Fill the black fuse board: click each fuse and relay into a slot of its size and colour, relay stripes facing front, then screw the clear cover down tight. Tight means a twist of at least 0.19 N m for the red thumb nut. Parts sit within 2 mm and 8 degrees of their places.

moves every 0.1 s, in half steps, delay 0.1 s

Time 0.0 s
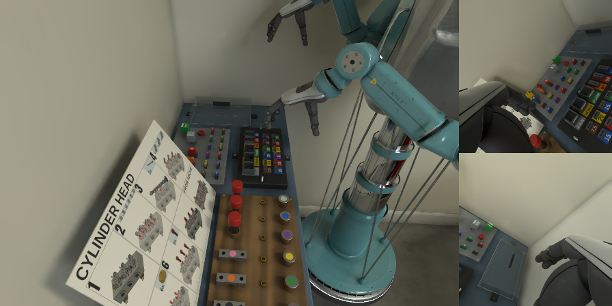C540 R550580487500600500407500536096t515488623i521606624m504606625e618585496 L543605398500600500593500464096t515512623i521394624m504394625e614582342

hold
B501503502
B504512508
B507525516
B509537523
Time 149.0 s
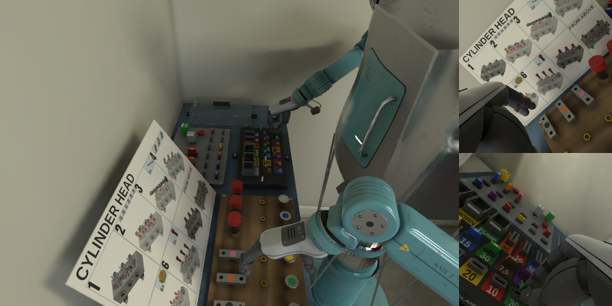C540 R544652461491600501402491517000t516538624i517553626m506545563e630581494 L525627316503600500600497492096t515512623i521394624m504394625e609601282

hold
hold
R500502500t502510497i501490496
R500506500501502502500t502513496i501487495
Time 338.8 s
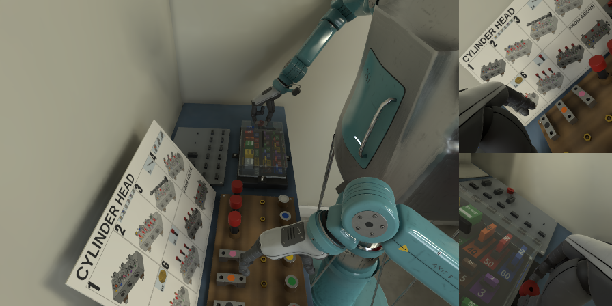C540 R533652474499598483400500508011t515529625i515564626m507545565e603558512 L525627316503600500600497492096t515512623i521394624m504394625e608602281

R500510500
R500508500
R500506500
R500504500i501493498
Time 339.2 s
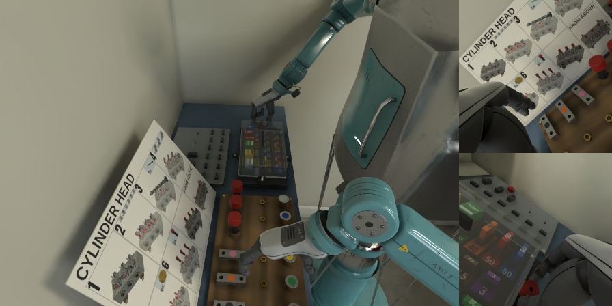C540 R533654474499598483400500508011t515529625i515564626m507545565e603560511 L525627316503600500600497492096t515512623i521394624m504394625e608602281

hold
Rt501508498i501492498m500500499
Rt502510497i502491497
Rt502511497i502490497m500500498
Rt501509498i501492498m500500499
R499504498t500503500i500497500m500500501
R502504496t499499500i499501500m500500501
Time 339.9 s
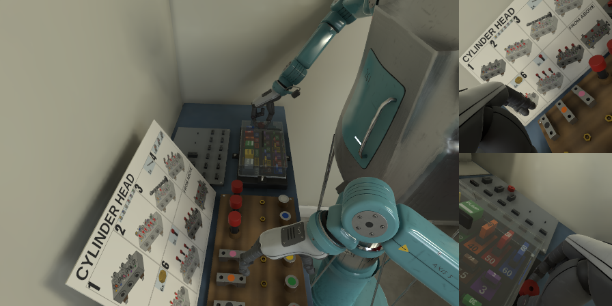C540 R533654474499598483400500508011t515528625i515564625m507545563e603560511 L525627316503600500600497492096t515512623i521394624m504394625e608602281

R512504489t500499500i500502500
R523504484t500498500i500502500
R520502494t500497500i500501500
R510500510t500496500i500499499
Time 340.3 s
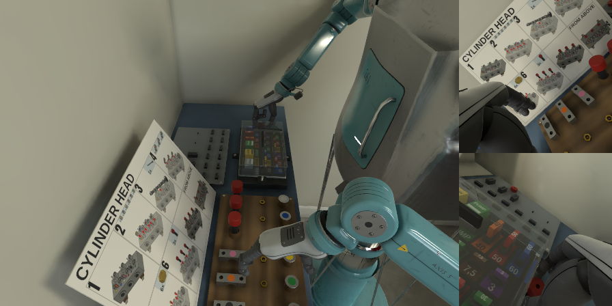C540 R535655472499598483400500508017t515527625i514572626m507545564e605560511 L525627316503600500600497492096t515512623i521394624m504394625e608602281

R506502520i501496499
R511502526i501494498
R519502524
R522502519i500490498
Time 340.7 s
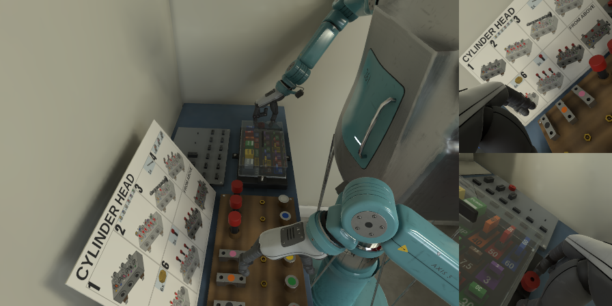C540 R537655477499598483400500508021t515524624i515575626m507545564e605557512 L525627316503600500600497492096t515512623i521394624m504394625e608602281

R519502521i501489498
R505500525i501489498
R465500524i501493499
R430500514i500502501m500500502
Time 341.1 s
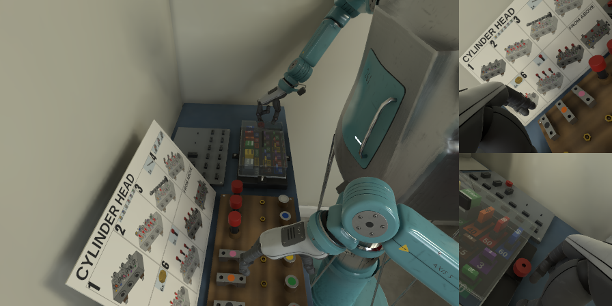C540 R536655481499598483400500508016t515524625i515564624m507545564e605556512 L525627316503600500600497492096t515512623i521394624m504394625e608602281

R441500492t501501500i500504502m500497505
R474498476i500504501m500498505
R501498473m500500503
R507498478m500500502
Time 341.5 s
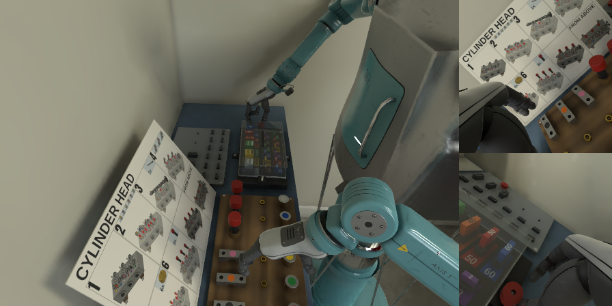C540 R528655479499599483400500508016t514524624i515568625m507543569e602560511 L525627316503600500600497492096t515512623i521394624m504394625e608602281

R507500475m500500502
R504500471
R500500471t508500500m500500502
R497500475t510503500m500500502
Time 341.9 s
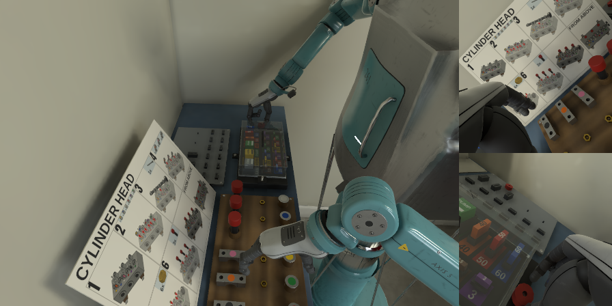C540 R530655475499599483400501508021t509519624i515569625m507543571e602562511 L525627316503600500600497492096t515512623i521394624m504394625e608602281

R519498482t511507500
R542498491t507509499m499501502
R536500502
R515500511t502502500
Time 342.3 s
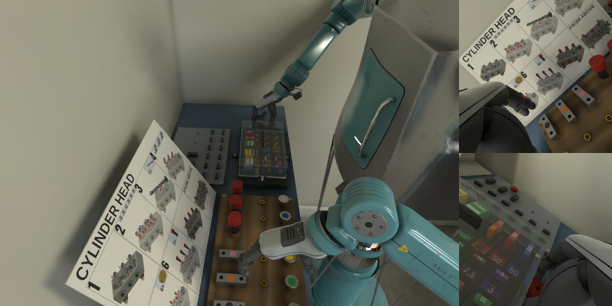C540 R535655472499598483400500508015t518527624i515572626m506543573e605560511 L525627316503600500600497492096t515512623i521394624m504394625e608602281

R506502520t500501500
R511502526t498499500i499495499
R517502525t496498500i499493499
R521504520t497497500i500490499
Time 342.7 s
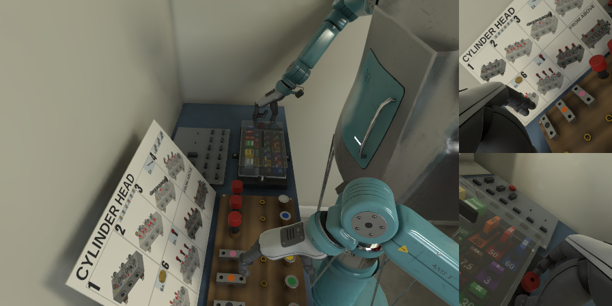C540 R536655476498598483400500508017t518527624i515575626m506544574e605558512 L525627316503600500600497492096t515512623i521394624m504394625e608602281

R519502521i501489499
R506502527i501489498
R465502524i501491498
R430500514i500501500
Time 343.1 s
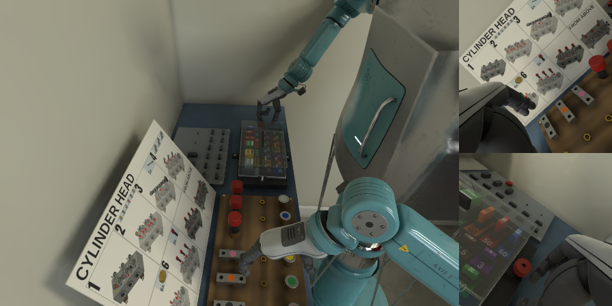C540 R536655481499598483400500508014t516525624i515564624m506543573e605556512 L525627316503600500600497492096t515512623i521394624m504394625e608602281

R441498492i500504501m500500501
R474498476
R499500474
R507500478e499502498
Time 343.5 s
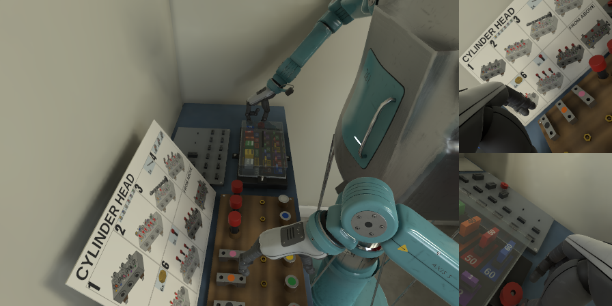C540 R528655479499599483400500508016t514525624i516568625m506543574e602560511 L525627316503600500600497492096t515512623i521394624m504394625e608602281

R507500475e499502498
R502500472t505499501e499506498
R500500471t508500501
R499500474t510503501
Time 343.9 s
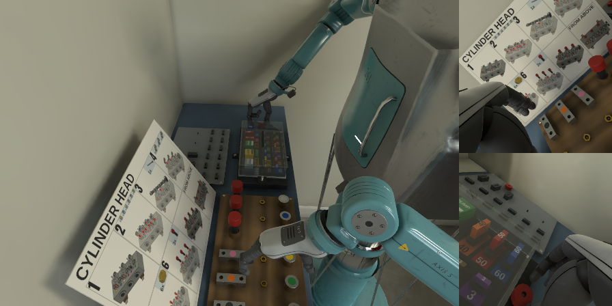C540 R530655475499599483400501508021t509519624i516568625m506543574e601561511 L525627316503600500600497492096t515512623i521394624m504394625e608602282

R521500481t511507500
R542498491t508509499
R536500502t502505499
R514500510t500502500
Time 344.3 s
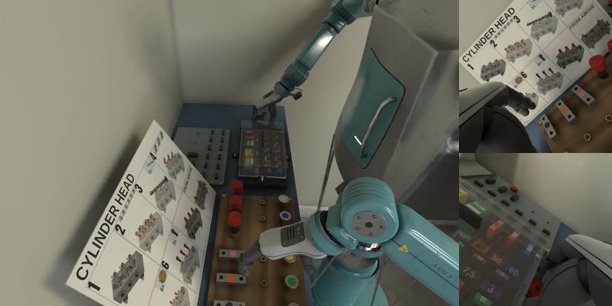C540 R535655472499598483400500508016t518527624i515572626m506543574e604559511 L525627316503600500600497492096t515512623i521394624m504394625e608602281

Rt499500500
R503502508t498499500i499495499
Rt497498500i499494499
Ri499493499
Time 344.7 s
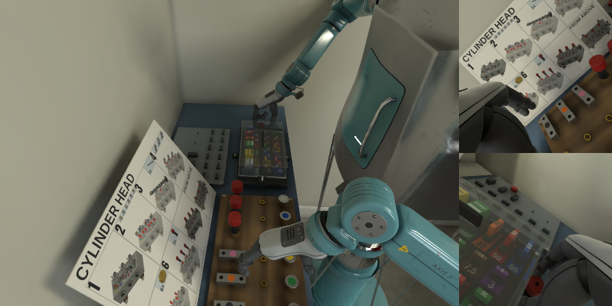C540 R535655473499598482400500507017t517526624i515573626m506543574e604559511 L525627316503600500600497492096t515512623i521394624m504394625e608602281

R503502505i500492499
Ri500491499
hold
R506502508i500490498
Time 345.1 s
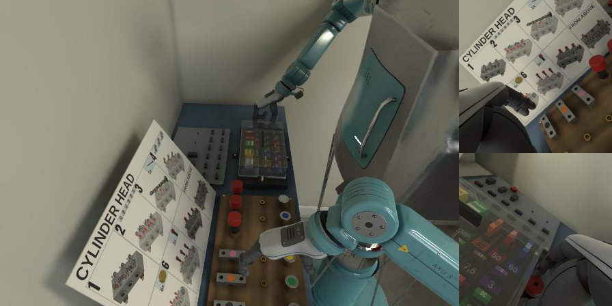C540 R535655473499598482400500507018t515525624i515573626m506543574e604559511 L525627316503600500600497492096t515512623i521394624m504394625e608602281

R510500518i501489498
R514500524
R520502522i501487497
R522502519i501486497
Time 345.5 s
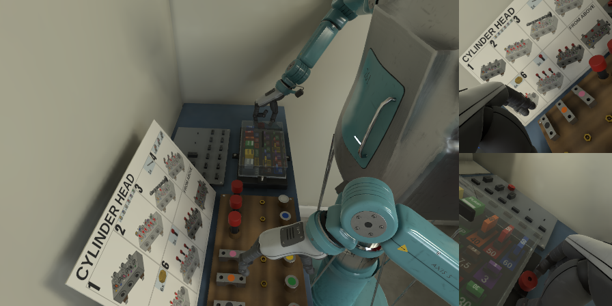C540 R537655477499599483400500508018t515525624i514572626m506543574e605556512 L525627316503600500600497492096t515512623i521394624m504394625e608602282

R519500521
R497500524i502490498
R451500524i500501500
R429500510i499507502
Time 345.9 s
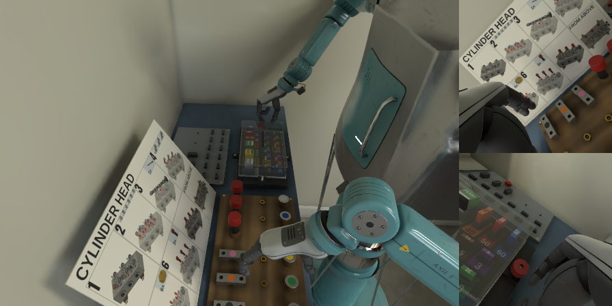C540 R535655482499598483400500508012t515525624i516560623m506543574e604556512 L525627316503600500600497492096t515512623i521394624m504394625e608602281

R449500486i499508502
R485500474i499506501
R504498473
R507498478
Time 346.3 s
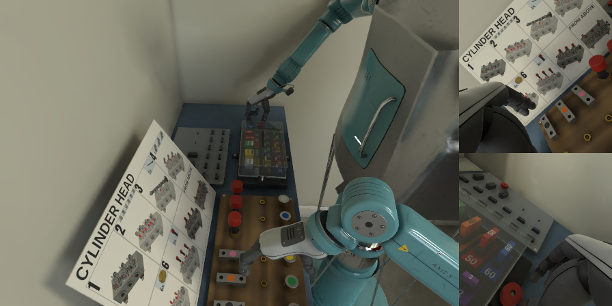C540 R529655479499599483400500508015t512525624i515568625m506544574e601559511 L525627316503600500600497492096t515512623i521394624m504394625e608602281

R505500475
R501500473t505500500
R498500472t508501501
R505500475t511503500
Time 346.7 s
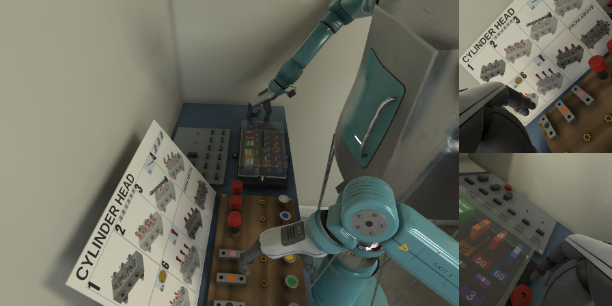C540 R530655476499599484400501508020t508521624i515568625m506544574e602560511 L525627316503600500600497492096t515512623i521394624m504394625e608602282

R530500480t512507500
R543500492t509509499
R529500507t501504500
R510500515t499501500
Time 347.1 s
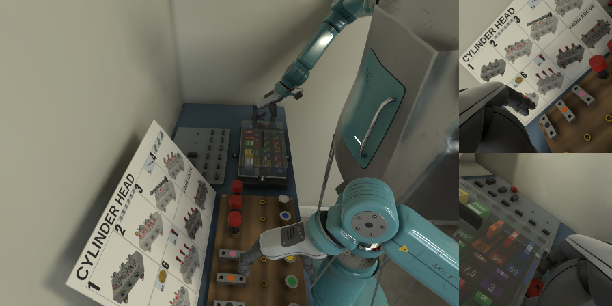C540 R535654472499599483400500508016t519526624i515572626m506544574e604559511 L525627316503600500600497492096t515512623i521394624m504394625e608602281

R509502523t497499500
R514502524t497498500i500493499
R519502521i501492499
R521502520i501490499
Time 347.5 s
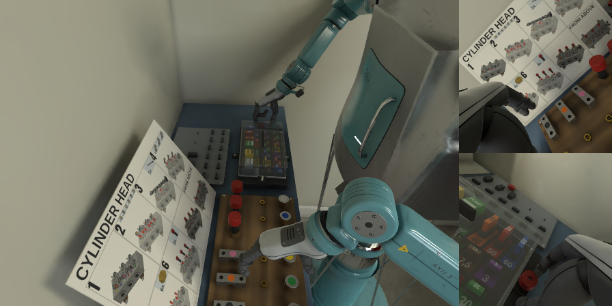C540 R537654477498598483400500508019t516525624i514575626m506543574e605556512 L525627316503600500600497492096t515512623i521394624m504394625e608602281

R516502523i501489499
R495502525i501490499
R450500522i500497500
R429500510i500503500
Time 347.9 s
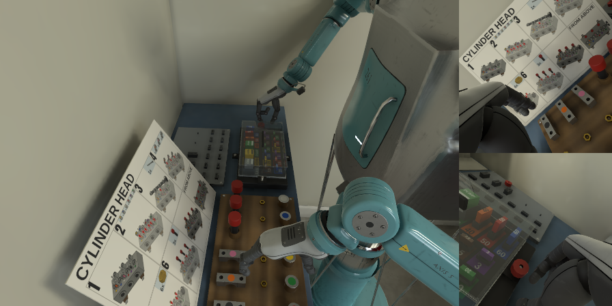C540 R535655482499598483400500508014t516525624i516564625m506543574e604556512 L525627316503600500600497492096t515512623i521394624m504394625e608602281

R452498487
R485500474
R504500473
R507498478i499501500
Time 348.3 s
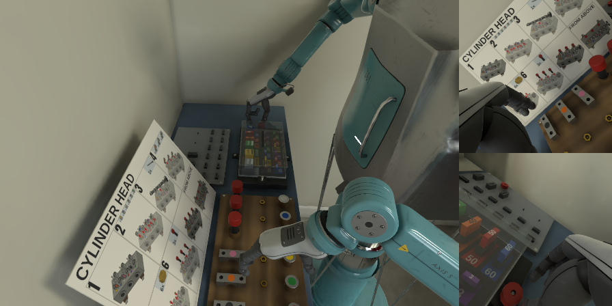C540 R529655479499599483400500508015t513525624i516568625m506543574e601560511 L525627316503600500600497492096t515512623i521394624m504394625e608602281

R505500475
R502500472
R498500472t508500501
R505500475t510503501
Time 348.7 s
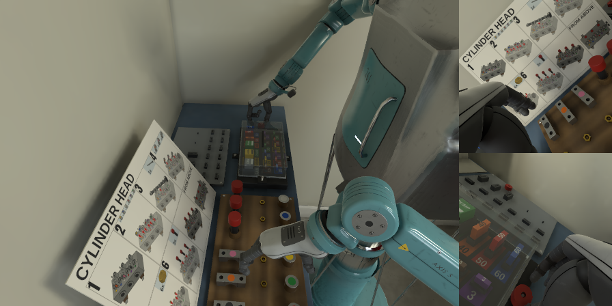C540 R530655476499599483400501508020t508521624i515568625m506543574e602560511 L525627316503600500600497492096t515512623i521394624m504394625e608602282

R529498482t511507500
R542500493t508509499
R531500506t501504499
R510502510t498501500
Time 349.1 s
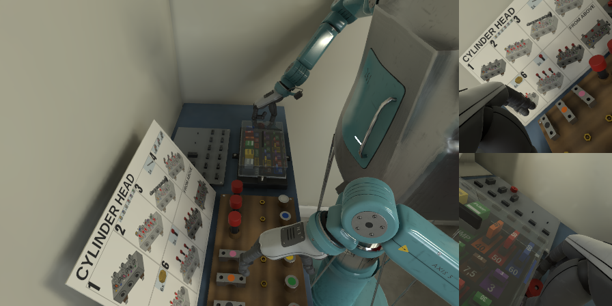C540 R535654473499598483400500508017t519527624i515574626m506543574e604559511 L525627316503600500600497492096t515512623i521394624m504394625e608602281

R502502511t497499500
Rt497498500i501493499
Ri501493499
Ri501492499
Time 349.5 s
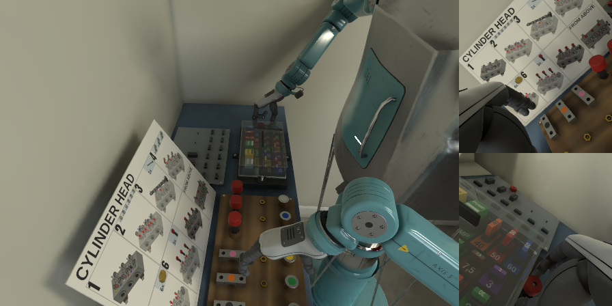C540 R535654474499598483400500508018t516525624i515573626m506543574e604558511 L525627316503600500600497492096t515512623i521394624m504394625e608602281

R506502505i500491499
R509502513i500490499
R515502521i500489499
R520502522i501487498
R522504519i501486498
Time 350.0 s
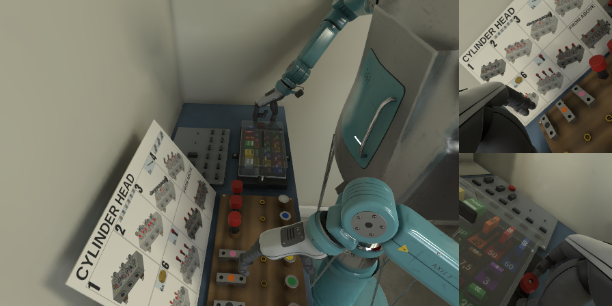C540 R536654477498599483400500508018t515525624i514574626m506543574e605556512 L525627316503600500600497492096t515512623i521394624m504394625e608602281

R517502522i502486497
R494502523
R450500522i500501500
R431500509i499507501
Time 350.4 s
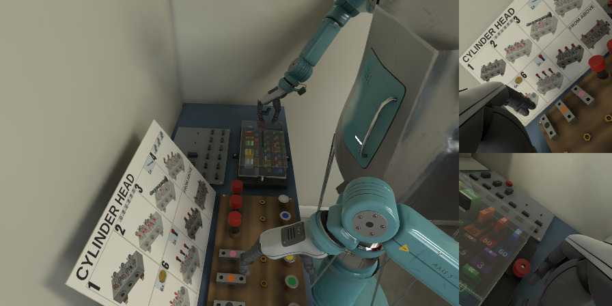C540 R537655481499598483400500508012t515525624i516560624m506543574e604556512 L525627316503600500600497492096t515512623i521394624m504394625e608602281

R452498487i499508502
R485500474
R504500473
R507500478
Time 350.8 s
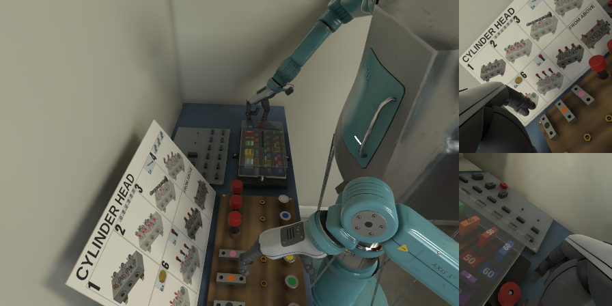C540 R529655479499599483400500508015t513525624i515568626m506544574e601560511 L525627316503600500600497492096t515512623i521394624m504394625e608602281

R505500475i500501500
R501500473t505500501e494504499
R498500472t508501501
R503498476t511504501
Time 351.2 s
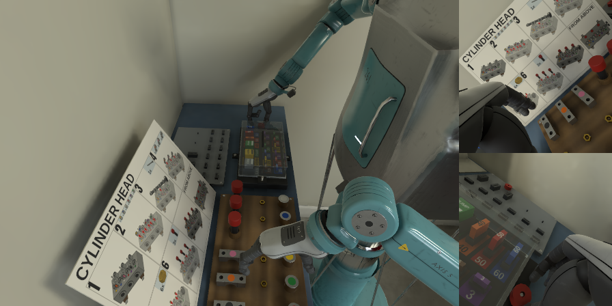C540 R530655476499599483400501508021t508520624i516568626m506544574e601560511 L525627316503600500600497492096t515512623i521394624m504394625e608602282

R528498481t511507500
R543498495t508509499
R531500506t501504499
R512502514t499501499
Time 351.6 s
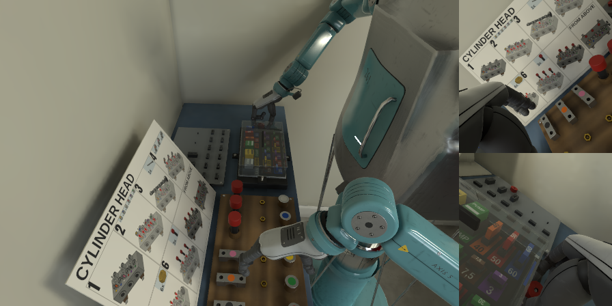C540 R535654473499598483400500508016t519526625i515572626m506544574e603558512 L525627316503600500600497492096t515512623i521394624m504394625e608602281

R507502522t498499500i500495499
R513502525t497498500i499493499
R519502521i499491498
R521502520t498499500i500489498
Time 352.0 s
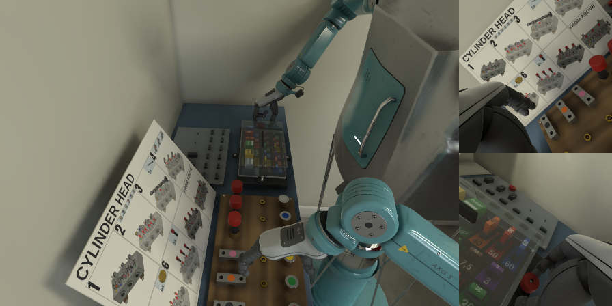C540 R536654476498598483400500508018t517526624i515575626m506544574e604556512 L525627316503600500600497492096t515512623i521394624m504394625e608602281

R517502525i501488498
R496502527i501490498
R453502523i501497500
R428500508i500503501
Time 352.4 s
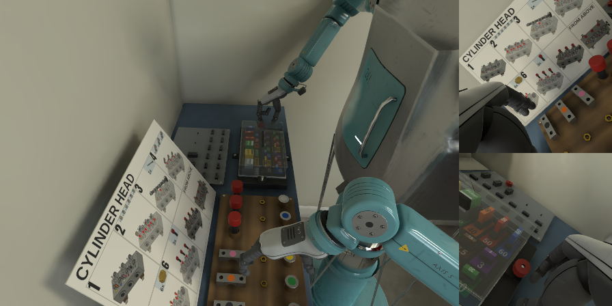C540 R537655481499598483400500508013t515525624i515564624m506543574e603555512 L525627316503600500600497492096t515512623i521394624m504394625e608602281

R449498486i500504501
R485498474i500503501
R504500473
R507500478
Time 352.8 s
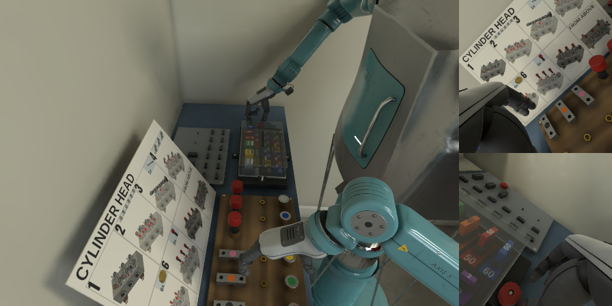C540 R529655479499599483400500508015t513526624i516568625m506543574e601559511 L525627316503600500600497492096t515512623i521394624m504394625e608602281

R505500475
R502500472t505498501
R498500472t508499501
R505500475t511502501
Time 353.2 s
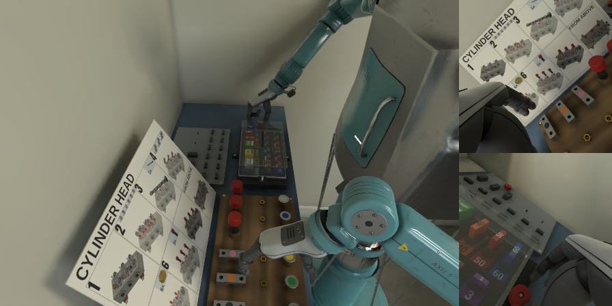C540 R530655476499599484400500508018t507523624i516568626m506543574e601560511 L525627316503600500600497492096t515512623i521394624m504394625e608602282

R530500480t512506500
R543500492t509508499
R529500507t501504499
R510500510
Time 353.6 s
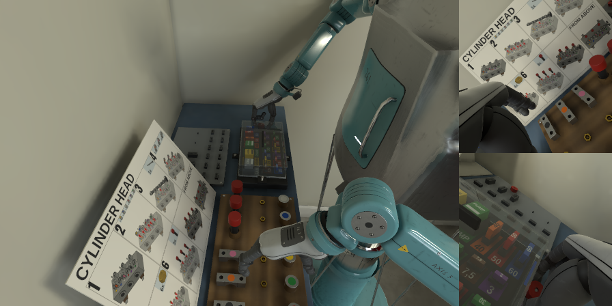C540 R535655472499598483400500508017t519526624i516572626m506543574e603559511 L525627316503600500600497492096t515512623i521394624m504394625e608602281

Rt497500500i499495499
Rt497499500i499494498
R503502505i499493498
Ri500492498
